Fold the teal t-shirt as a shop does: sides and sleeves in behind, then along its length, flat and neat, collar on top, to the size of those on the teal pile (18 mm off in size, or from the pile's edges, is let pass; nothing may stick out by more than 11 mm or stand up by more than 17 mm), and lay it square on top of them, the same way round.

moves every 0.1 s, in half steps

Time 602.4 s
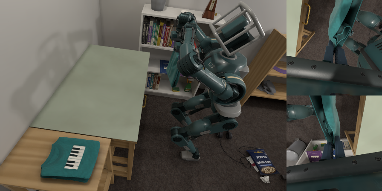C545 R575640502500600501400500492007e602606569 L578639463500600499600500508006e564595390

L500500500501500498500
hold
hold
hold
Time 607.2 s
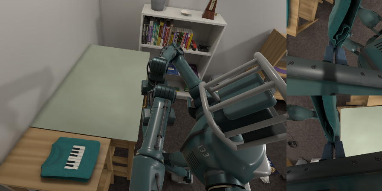C545 R527640368500600501400500493007e554606433 L530640329500600500600500508006e515595254

B508534500
B508533500
B507531500
B507530500
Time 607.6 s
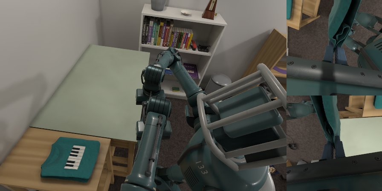C545 R522640354500600501400500493007e549606419 L525640315500600500600500508006e510595241

B507529500
B507528500
B506526500
B505524500
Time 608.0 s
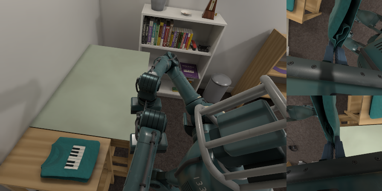C545 R517640341500600501400500493007e545606407 L520640302500600500600500508006e506595229

B505523499
B505521499
B505519500
B504517500
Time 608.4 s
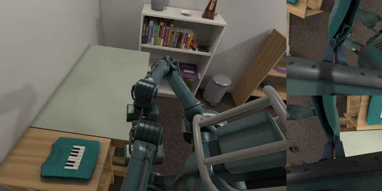C545 R514640332500600501400500493007e542606398 L517640293500600500600500508006e503595220

B503516500
B503514500
B503512500
B502510500
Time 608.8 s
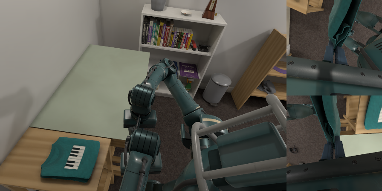C545 R513640326500600501400500493007e539606393 L515639288500600500600500508006e501595214

B502508500
B502506500
B501504500
hold
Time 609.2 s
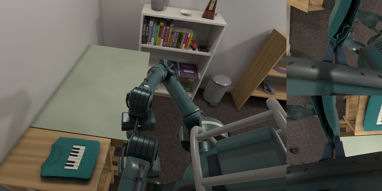C545 R511640323500600501400500493007e538606390 L514640285501600500600499508006e500595212

B504501498
B516501492
L497500501500500500500 B530501485
B535501483
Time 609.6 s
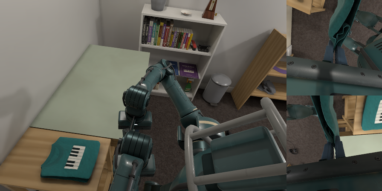C545 R507640325499600501400500495007e535606391 L508639287500600500600500505006e492595214

B527501487
hold
B502500499
hold
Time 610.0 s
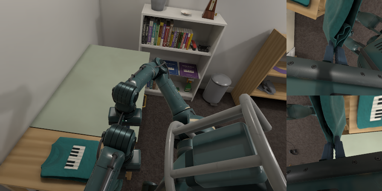C545 R500640328500600501400500498007e530606393 L501639289500600500600500503006e484595217

B501500499
B503501498
B505501497
B506500497
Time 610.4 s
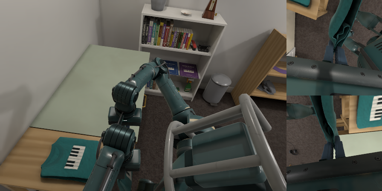C545 R500640328500600501400500498007e530606393 L500639289500600500600500502006e482595217

B506500497
L500500500 B507500497
B508500496
B508500496
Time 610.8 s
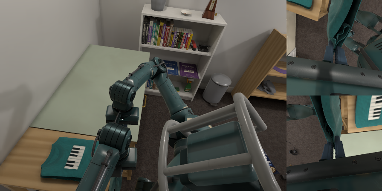C545 R497640329500600501400500499007e528606394 L498639291500600500600500501006e479595219

B509501496
B509501496
B510501495
B510500495
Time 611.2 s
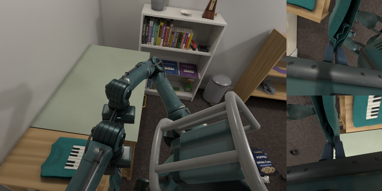C545 R494640331500600501400500501007e526606395 L494639292500600500600500500006e474595220

B511500494
B511500494
B511501495
B511501495
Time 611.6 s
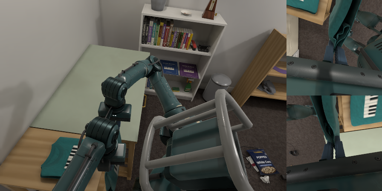C545 R490640333500600501400500502007e523606396 L490639294500600500600500498006e469595223

B511501495
B510500494
B510500494
B510500495
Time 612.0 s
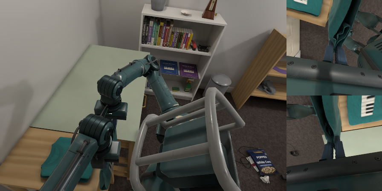C545 R487640335500600501400500504007e521606398 L486639296500600500600500497006e463595225

B510501495
B510501495
B509500495
B509500496
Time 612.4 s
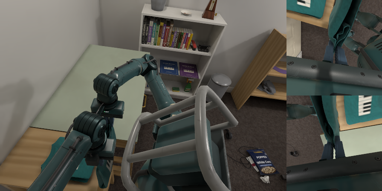C545 R484640336500600501400500505007e519606399 L482639298500600500600500495006e458595227

B508500497
B507501497
B506501497
B506500497
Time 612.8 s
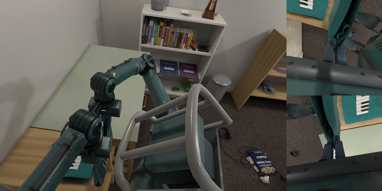C545 R481640337500600501400500506007e517606400 L479639299500600500600500494006e455595228

B505500497
B504500498
hold
B502500499
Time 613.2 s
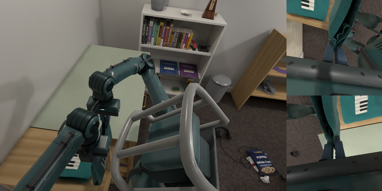C545 R480640338500600501400500507007e516606400 L477639300500600500600500494006e453595229

hold
hold
hold
hold
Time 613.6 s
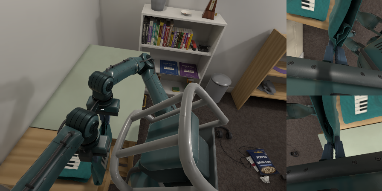C545 R480640338500600501400500507007e516606401 L477639300500600500600500494006e453595230

hold
hold
hold
hold
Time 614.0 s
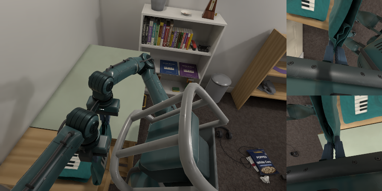C545 R480640338500600501400500507007e516606400 L477639300500600500600500494006e453595230

hold
hold
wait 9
R498502504 L498502504
R496506505 L496506505
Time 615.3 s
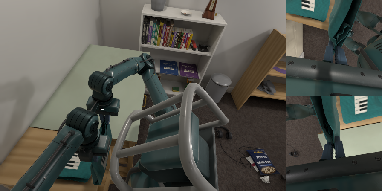C545 R479640339500600501400500507007e516606401 L477640300500600500600500494006e453595230

R495508507 L495508507
R494508508 L492508508
R493508510 L493508510
R492508509 L493510510
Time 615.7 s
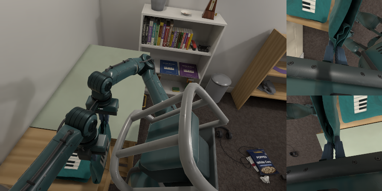C545 R478642341500600501400500507007e516608401 L475642302500600500600500494006e452596231

R492508508 L494510508
R492508508 L492510508
R493510510 L492510509
R492512509 L492512509502502501500
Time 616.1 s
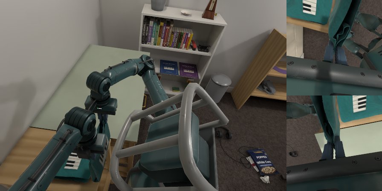C545 R476644343500600501400500507007e516609402 L474644304500600500600500494006e451598233

R492512508 L492512508
R492512508 L493514506
R492512508 L492514508
R493514506 L492514508
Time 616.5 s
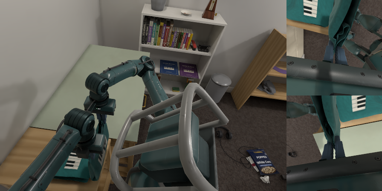C545 R475647344500600501400500507007e517611403 L472647306500600500600500493006e451599233

R494514504498500499500 L491514505
R492514503 L492514503
R489512504501500498500 L492512503499500497500
R490512502 L490510502
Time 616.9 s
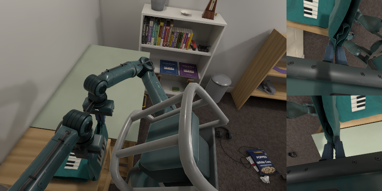C545 R473650345501600500400501507007e516613403 L470650306501600500600499493006e450601234

R488510502500500496500 L488510502500500496500
R487508501499500493500 L487508501501500494500
R484504502499500493500 L484506502499500493500
R482504501499500493500 L482504501499500493500
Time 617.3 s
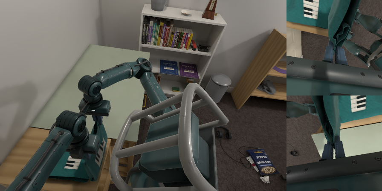C545 R470651345505600499400505507007e514614402 L467651307505600499600495493006e448604234

R482504501500500491500 L482504501500500491500
R480504500500500491500 L478504499500500491500
R478502501500500491500 L477502499500498491500
R476502500500500491500 L478502499500498491500
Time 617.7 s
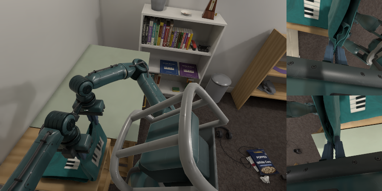C545 R465652346512599499401512507007e509614400 L463652307511599499599489494006e447607233

R476502500501500494500e480494485 L476504500500500491500e496506498
R476504500501498494500e482492486 L475506502499500493500
R473504501499498493500e485488485 L475504502501500494500
R473506501499500493500e486486483 L474506500501500494500
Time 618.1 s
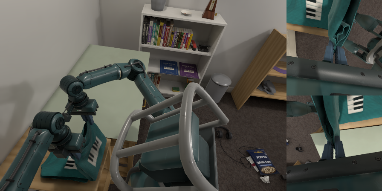C545 R460653346517599499402517506007e505613397 L457653307517599499598483494006e446609233

R473508501501500494500e483492484 L472508499500500496500
R473508501500500496500e480498485 L476510500500500496500
R473512501500500496500 L475510502500500496500
R476512500500500496500 L475512502499500493500
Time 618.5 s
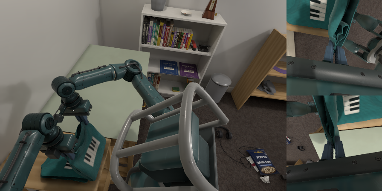C545 R455655346520598499402520506007e501612394 L452655307520598499598480494006e445611233

R478512499501500494500 L478512501
R478512501501500494500 L478514499500500496500
R478514501500500496500 L478512499500498496500
R480512500500500496500 L480512500501498494500
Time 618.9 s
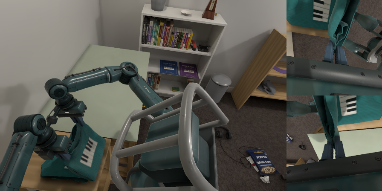C545 R449658346524597499403524506007e497613391 L447658308524597499597476494006e444614234

R482512501500500496500 L482512501500500496500
R482512501500500496500 L482514501500500496500
R484512502500500496500e488498486 L484512502500500496500
R485512500500500496500e491490485 L484512502500500496500
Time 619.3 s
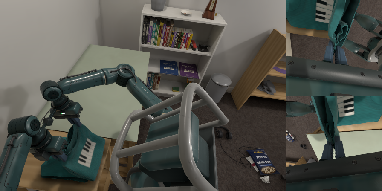C545 R446660347528596499404528506007e494614388 L443660308528596499596472494006e444617235

R485510500499500497500e490492487 L487510501
R487508499499500497500e491496490 L489508500499500497500
R493506501e494498493 L494506499
R497502501
